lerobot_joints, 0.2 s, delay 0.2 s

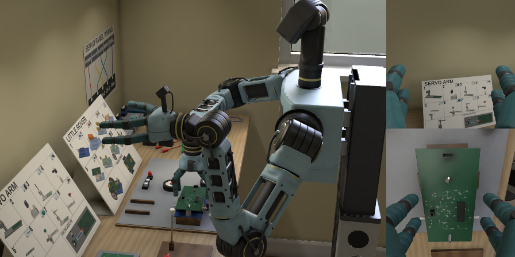R joints 69 35 -86 113 71 -88 -102, 387 -73 86, 0 1 -100, -100 0 0, 82, tips 19 -49 131, 19 50 132, -19 50 131, -19 -50 131. L joints 24 29 38 136 58 -85 88, 471 373 485, 98 -19 -7, -19 -98 3, 112, tips 19 66 131, 19 -66 131, -19 -66 131, -19 66 131. Torso joints 679. Base. Camera 81 1598 980, 17 -91 -37, -98 -18 0
{"right_j1.pos": 69.0, "right_j2.pos": 34.6, "right_j3.pos": -86.5, "right_j4.pos": 113.0, "right_j5.pos": 70.9, "right_j6.pos": -88.4, "right_j7.pos": -102.2, "right_grip.pos": 74, "right_thumb_x.pos": 18.5, "right_thumb_y.pos": -48.8, "right_thumb_z.pos": 131.0, "right_index_x.pos": 18.6, "right_index_y.pos": 49.7, "right_index_z.pos": 131.5, "right_middle_x.pos": -18.6, "right_middle_y.pos": 50.1, "right_middle_z.pos": 131.5, "right_ring_x.pos": -18.6, "right_ring_y.pos": -50.1, "right_ring_z.pos": 131.3, "left_j1.pos": 24.2, "left_j2.pos": 29.1, "left_j3.pos": 38.3, "left_j4.pos": 135.7, "left_j5.pos": 58.0, "left_j6.pos": -85.5, "left_j7.pos": 88.3, "left_grip.pos": 100, "left_thumb_x.pos": 18.6, "left_thumb_y.pos": 66.1, "left_thumb_z.pos": 131.0, "left_index_x.pos": 18.6, "left_index_y.pos": -66.1, "left_index_z.pos": 131.0, "left_middle_x.pos": -18.6, "left_middle_y.pos": -66.1, "left_middle_z.pos": 131.0, "left_ring_x.pos": -18.6, "left_ring_y.pos": 66.2, "left_ring_z.pos": 131.0, "t1.pos": 678.6, "forward.pos": 0.0, "left.pos": 0.0, "turn_left.pos": 0.0}

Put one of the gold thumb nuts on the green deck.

{"right_j1.pos": 63.8, "right_j2.pos": 64.7, "right_j3.pos": -79.5, "right_j4.pos": 134.9, "right_j5.pos": 75.2, "right_j6.pos": -76.7, "right_j7.pos": -100.5, "right_grip.pos": 43, "right_thumb_x.pos": 18.5, "right_thumb_y.pos": -29.3, "right_thumb_z.pos": 130.9, "right_index_x.pos": 18.6, "right_index_y.pos": 32.3, "right_index_z.pos": 131.4, "right_middle_x.pos": -18.6, "right_middle_y.pos": 32.7, "right_middle_z.pos": 131.4, "right_ring_x.pos": -18.6, "right_ring_y.pos": -31.5, "right_ring_z.pos": 131.3, "left_j1.pos": 24.2, "left_j2.pos": 29.1, "left_j3.pos": 38.3, "left_j4.pos": 135.7, "left_j5.pos": 58.1, "left_j6.pos": -85.5, "left_j7.pos": 88.4, "left_grip.pos": 100, "left_thumb_x.pos": 18.6, "left_thumb_y.pos": 66.1, "left_thumb_z.pos": 131.0, "left_index_x.pos": 18.6, "left_index_y.pos": -66.2, "left_index_z.pos": 131.0, "left_middle_x.pos": -18.6, "left_middle_y.pos": -66.2, "left_middle_z.pos": 131.0, "left_ring_x.pos": -18.6, "left_ring_y.pos": 66.2, "left_ring_z.pos": 131.0, "t1.pos": 678.5, "forward.pos": 0.0, "left.pos": 0.0, "turn_left.pos": 0.0}
